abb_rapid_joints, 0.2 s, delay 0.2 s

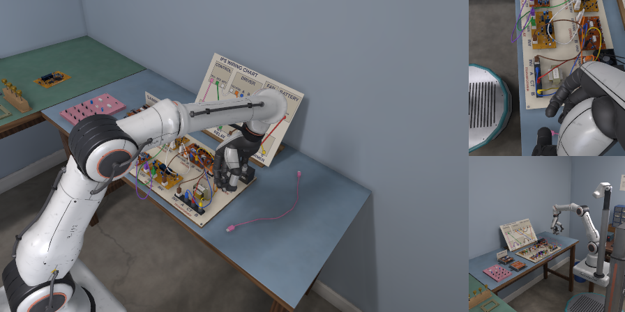R joints 13 25 75 -28 114 -104, 545 -104 994, -51 -31 -80, 37 76 -53, 8, tips 24 46 155, 25 88 156, 9 61 105, -14 57 94, -31 56 84. Torso joints 412. Base. Camera 10 -487 1719, 62 42 -66, 63 -77 11
MoveAbsJ [13.4,25.4,75.0,-27.9,113.6,-104.4], vmax, fine, tool0;
g_MoveTo 8.1;
Set_thumb [24.3,45.5,154.7];
Set_index [25.1,88.5,156.1];
Set_middle [9.0,61.4,105.3];
Set_ring [-14.0,56.8,94.0];
Set_little [-30.7,56.0,84.3];
Set_torso [412.0];
Set_base [0.0,0.0,0.0];

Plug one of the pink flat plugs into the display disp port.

MoveAbsJ [24.1,31.7,72.9,-15.6,112.5,-123.3], vmax, fine, tool0;
Set_thumb [24.9,45.5,154.6];
Set_index [25.0,88.5,156.1];
Set_middle [8.9,61.4,105.5];
Set_ring [-14.1,57.0,93.4];
Set_little [-30.5,56.0,84.3];
